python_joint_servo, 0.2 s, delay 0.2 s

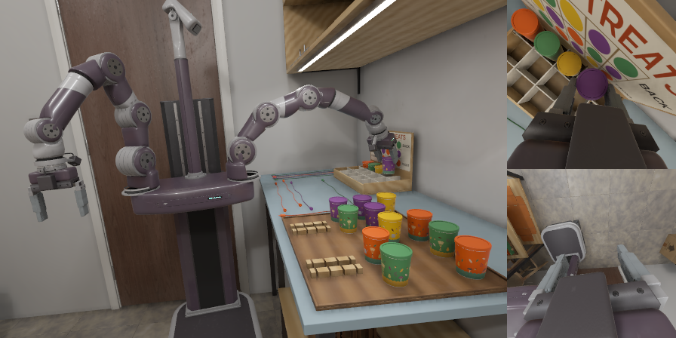R joints 35 -7 22 123 0 43 -35, 274 -340 130, 0 0 -100, 0 -100 0, 94. L joints 86 39 22 54 -25 39 46, 42 811 123, -23 48 -85, 90 44 0, 54. Torso joints 603. Base. Camera 1031 80 347, -97 15 -20, 17 98 -8
right.servo_j([0.619, -0.124, 0.380, 2.144, 0.000, 0.743, -0.619])
right.gripper.move(0.094)
left.servo_j([1.504, 0.680, 0.387, 0.938, -0.431, 0.685, 0.794])
left.gripper.move(0.054)
torso.move(0.603)
base.move(0.000, 0.000, 0.000)

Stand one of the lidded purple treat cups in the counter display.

left.servo_j([1.511, 0.728, 0.428, 0.927, -0.473, 0.604, 0.846])
left.gripper.move(0.052)
